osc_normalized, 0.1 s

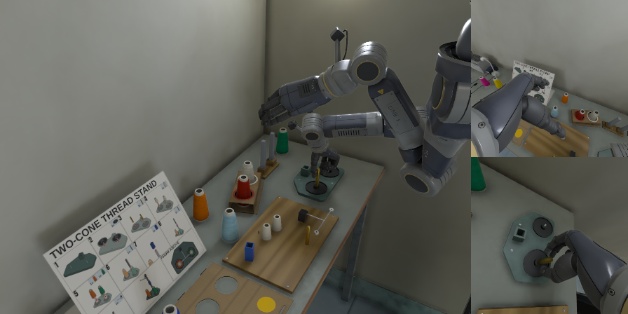R 471 -215 72, 7 11 -99, -29 -95 -12, 26, tips 15 26 124, 24 67 125, 6 67 125, -10 41 65, -21 40 59. L 451 119 453, 44 -42 -80, -73 -69 -4, 96, tips 15 12 123, 21 -106 124, 4 -106 125, -13 -107 122, -28 -104 102. Base. Camera 78 919 865, 47 -71 -53, -84 -54 -2

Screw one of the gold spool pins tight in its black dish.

[0.003, 0.003, 0.001, 0.074, 0.023, 0.332, 0.45, 0.000, 0.000, 0.000, 0.000, 0.000, 0.000, 0.000, 0.000, 0.000, 0.000, 0.000, 0.000, 0.000, 0.000, 0.000, 0.000, 0.000, 0.000, 0.000, 0.000, 0.000, -1.00, 0.000, 0.000, 0.000, 0.000, 0.000, 0.000, 0.000, 0.000, 0.000, 0.000, 0.000, 0.000, 0.000, 0.000, 0.000, 0.000, 0.000, 0.000]
